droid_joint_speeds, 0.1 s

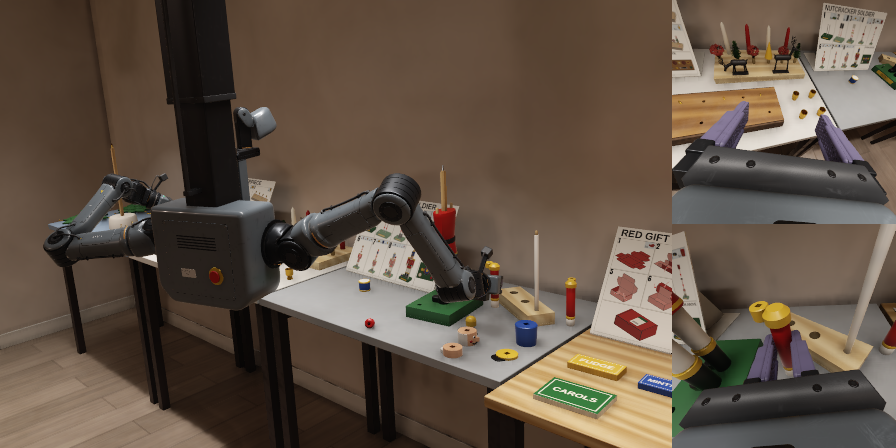R joints 19 122 -83 109 50 4 -77, 388 -654 900, 96 -2 -27, -2 -100 0, 22. L joints 112 115 -79 121 -61 34 -101, 384 452 1046, 69 -55 -48, -62 -78 0, 94. Torso joints 229. Base. Camera -1369 -1187 1532, 84 49 -23, 49 -87 -7

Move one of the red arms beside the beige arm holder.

[0.00, 0.00, -0.03, 0.03, 0.03, -0.01, -0.03, 0.99, 0.00, 0.00, 0.00, 0.00, 0.00, 0.00, 0.00, 0.00, 0.000, 0.000, 0.000, 0.00]
